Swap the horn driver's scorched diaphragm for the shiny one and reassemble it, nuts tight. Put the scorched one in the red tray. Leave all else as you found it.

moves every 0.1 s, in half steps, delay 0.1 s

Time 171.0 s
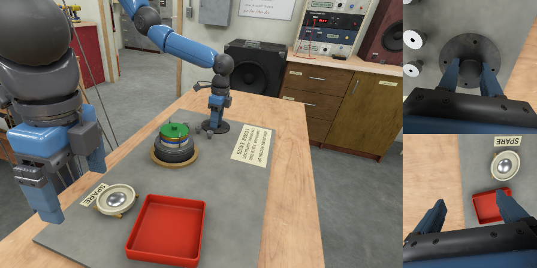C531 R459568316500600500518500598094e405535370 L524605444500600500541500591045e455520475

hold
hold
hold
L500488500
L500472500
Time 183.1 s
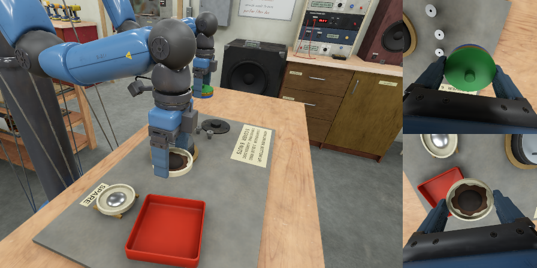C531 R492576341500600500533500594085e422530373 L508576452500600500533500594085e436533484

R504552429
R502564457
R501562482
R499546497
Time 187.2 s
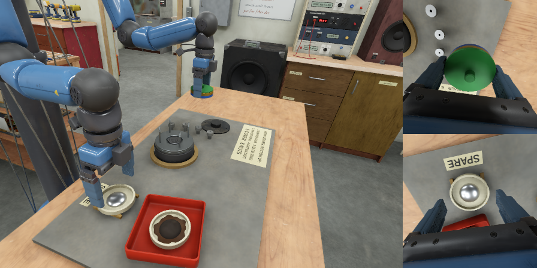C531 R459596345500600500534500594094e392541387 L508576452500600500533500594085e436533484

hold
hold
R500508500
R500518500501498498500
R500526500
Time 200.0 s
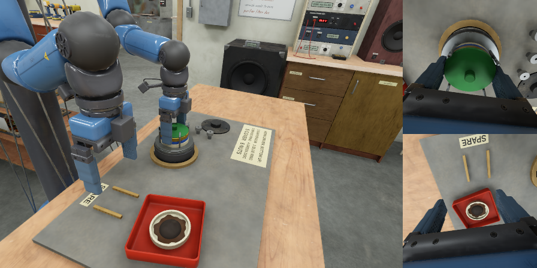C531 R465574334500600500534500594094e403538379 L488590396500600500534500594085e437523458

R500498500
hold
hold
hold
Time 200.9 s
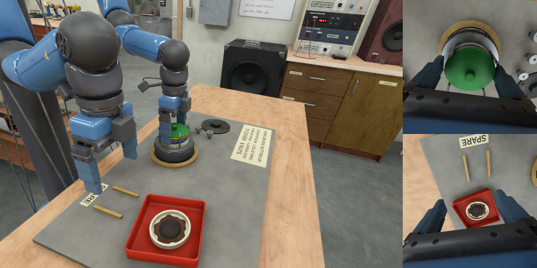C531 R465574334500600500534500594094e403538379 L487588396500600500533500594094e436524458

L502450504
L513452517500502500500
L526464536500502500460
L545482558500502500500
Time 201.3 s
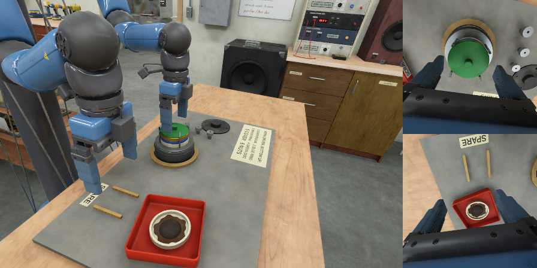C531 R465574334500600500534500594094e403538379 L490578399500600500534500594094e437525460

L559494578
L564500585502502501500
L564500585502504501500
L564500585
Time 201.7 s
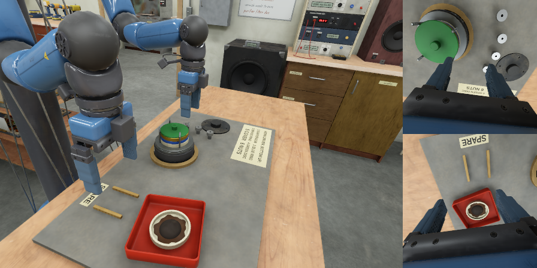C531 R465574334500600500534500594094e403538379 L502577416500600500536500593054e442526468

L562500584501502498500
L562504581501504498500
L561512579
L551536568500502500500
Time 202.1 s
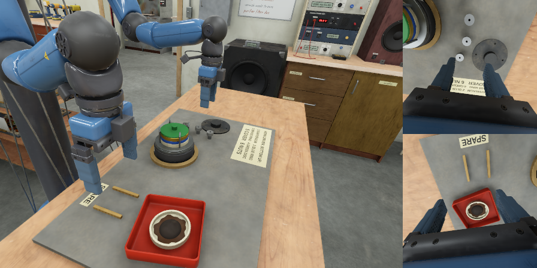C531 R465574334500600500534500594094e403538379 L516578435500600500538500592054e448525475

L539560552500502500500
L523568529501504498500
L508564509
L500546500500502500500
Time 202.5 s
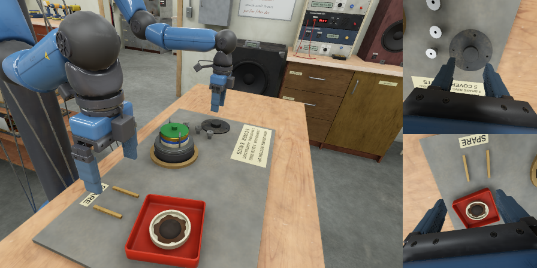C531 R465574335500600500534500594094e403538379 L524591445500600500540500592054e452523477

L498526499
L500512500
hold
L500500500
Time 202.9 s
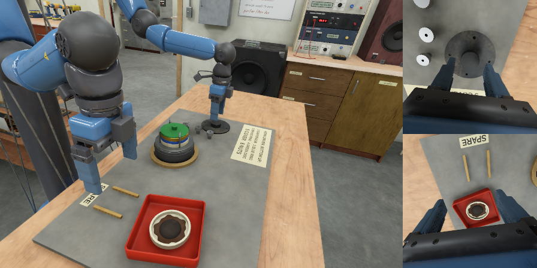C531 R465574334500600500534500594094e403538379 L524596444499600500541500591054e452523477

hold
hold
hold
L498508499
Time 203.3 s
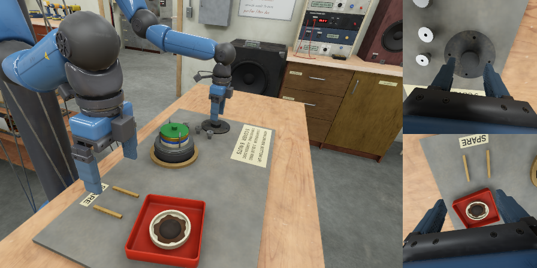C531 R465574334500600500534500594094e403538379 L524596444500600500541500591054e452523477

L497520501
L499528502
L500532500
L500528500
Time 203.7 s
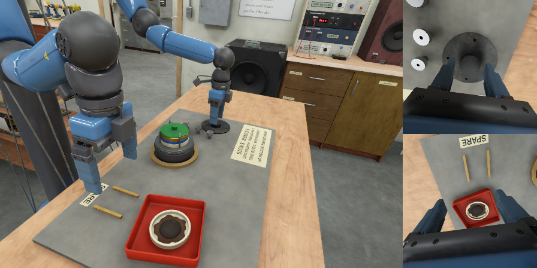C531 R465574334500600500534500594094e403538379 L524602445500600500541500591054e454522476

L500522500
hold
L500502500
L499500502501500498460
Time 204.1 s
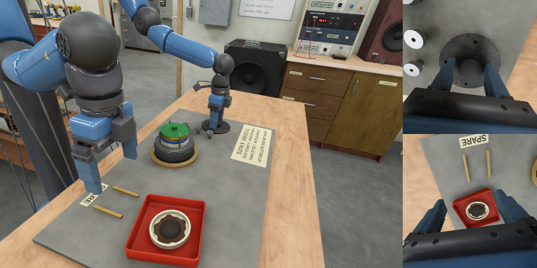C531 R465574334500600500534500594094e403538379 L524605444500600500541500591054e455521476

L499498502501500498460
L498498499500502500460
hold
L500500500500500500460
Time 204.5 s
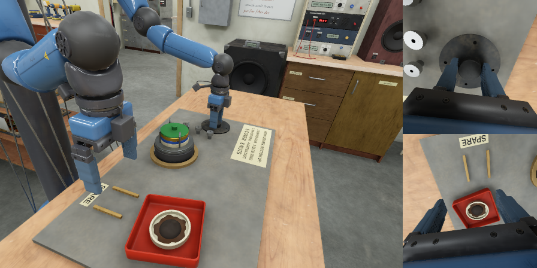C531 R465574334500600500534500594094e403538379 L524605445500600500541500591040e454521476

L500500500498498499490
L500500500500500500490
L500500500500500500490
hold
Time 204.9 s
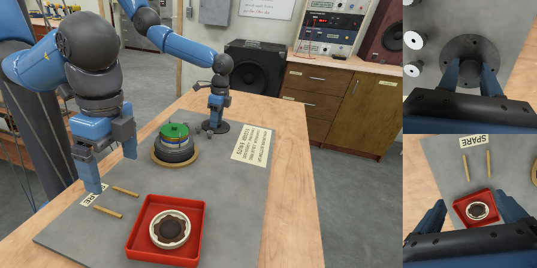C531 R465574334500600500534500594094e403538379 L524605444500600500541500591040e454521476

hold
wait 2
L500486500
L500470500
L500448500
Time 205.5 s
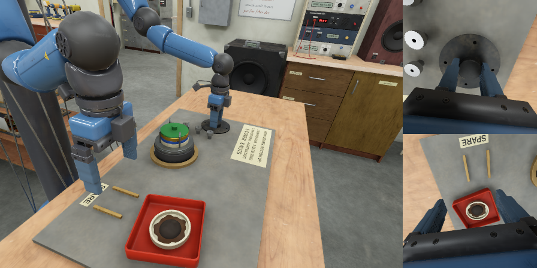C531 R465574334500600500534500594094e403538379 L524603444500600500541500591040e453522476

L498428499500502500500
L492410491500510500500
L481406480500520500500
L466420455500526500500
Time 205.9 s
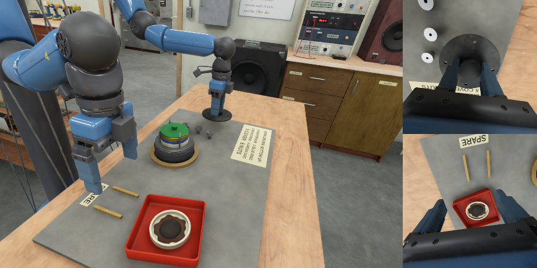C531 R465574334500600500534500594094e403538379 L522586443501600500546500589040e449525477

L451442433502528501500
L440468419502528501500
L434488414499528502500
L432498413499528502500
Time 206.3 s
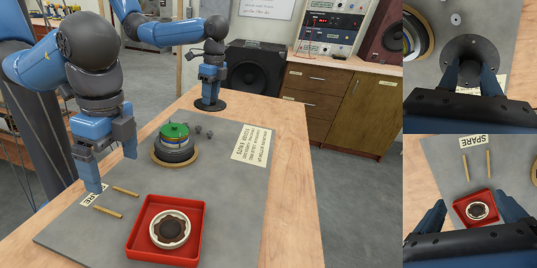C531 R465574334500600500534500594094e403538379 L511576428500600500564499577040e444526471

L432498413500530500500
L434498414500528500500
L436498415500528500500
L443498426500528500500
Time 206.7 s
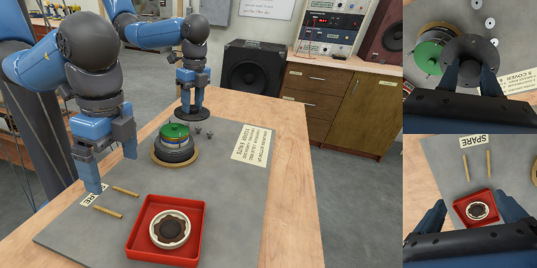C531 R465574334500600500534500594094e403538379 L496576408500600501579499561040e439525462

L454500439499528502500
L473506463497524501500
L487508483498516499500
L494506494500508500500
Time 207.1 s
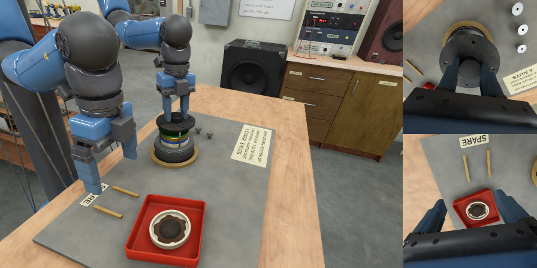C531 R465574334500600500534500594094e403538379 L488577397500600500590500545040e436524458

L500500500500504500500
hold
L499500502
hold
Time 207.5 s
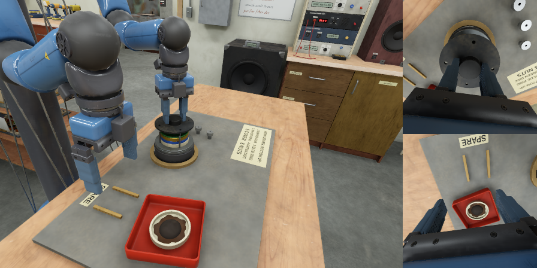C531 R465574334500600500534500594094e403538379 L488578397500600500591500542040e436524458

hold
L500502500
L499506497
L498506499
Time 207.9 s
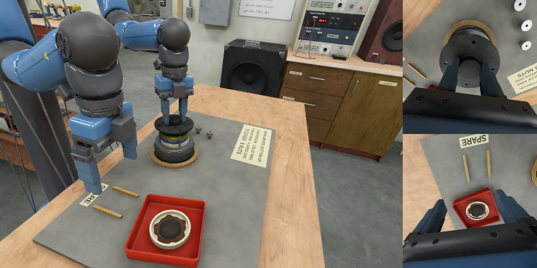C531 R465574334500600500534500594094e403538379 L488578397500600500591500542040e437524458

L500508500
L500510500
hold
hold
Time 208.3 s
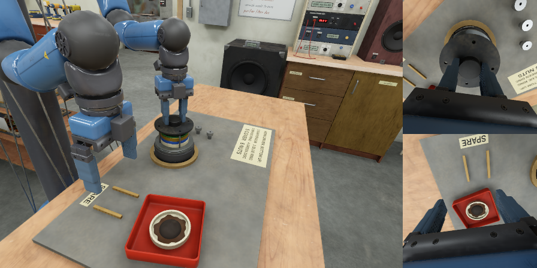C531 R465574335500600500534500594094e403538379 L487578396500600500591500541040e437523458

L500506500
L500502500
L500498500
L500494500
hold
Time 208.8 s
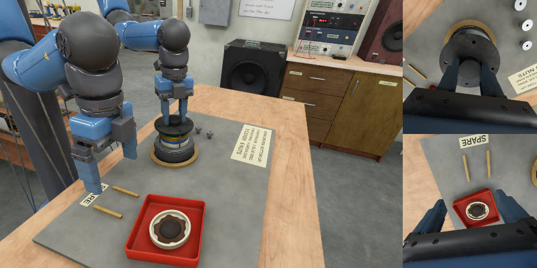C531 R465574334500600500534500594094e403538379 L488578396500600500591500542040e436524458

hold
hold
L500496500499502502500
L502498501499506502500
L501500503
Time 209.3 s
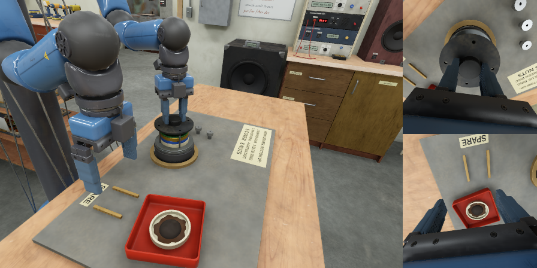C531 R465574334500600500534500594094e403538379 L488577396500600500591500541040e437524458

L499504502
L498504499
L498504499
hold
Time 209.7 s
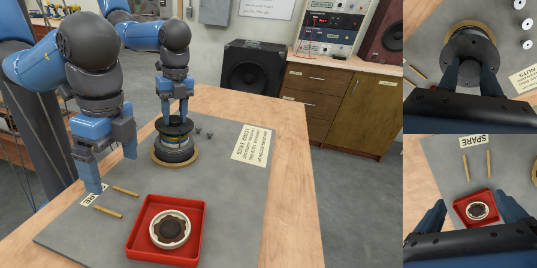C531 R465574334500600500534500594094e403538379 L488579397499600500592501540040e437524458

hold
hold
L500506500
L500512500
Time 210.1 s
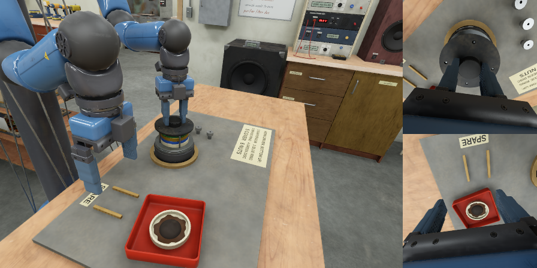C531 R465574334500600500534500594094e403538379 L488580396500600500592501540040e437524458

L499514502
L499512502
L500506500
hold
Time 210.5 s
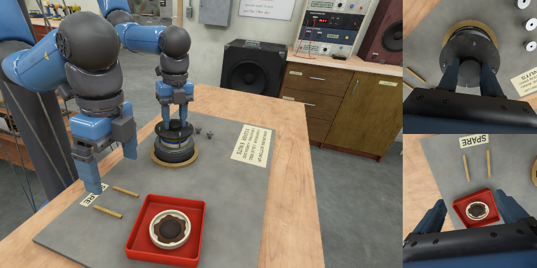C531 R465574334500600500534500594094e403538379 L488582397500600500592500540040e437524458

hold
hold
L499500502500500500512
hold
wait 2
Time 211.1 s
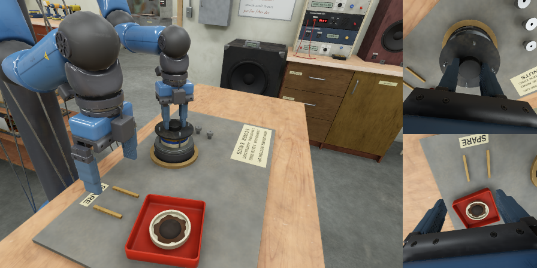C531 R465574334500600500534500594094e403538379 L488582397500600499592500540045e436524458

hold
hold
L501496498
L500488500
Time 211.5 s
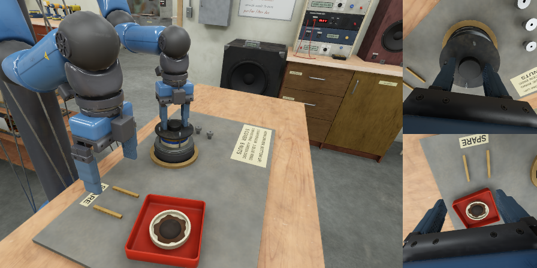C531 R465574334500600500534500594094e403538379 L488582397500600499592500540052e436524458

L499476502
L497460512500494500500
L494448527500488500485
L489464559502482501500
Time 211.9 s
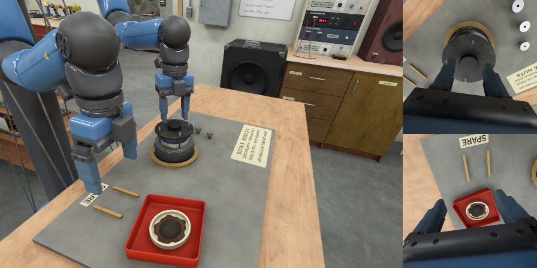C531 R465574334500600500534500594094e403538379 L487574399500600499590500544052e436525460

L484488588502476501500
L482498600500472500500
L482504600500472500500
L484522592502474501500
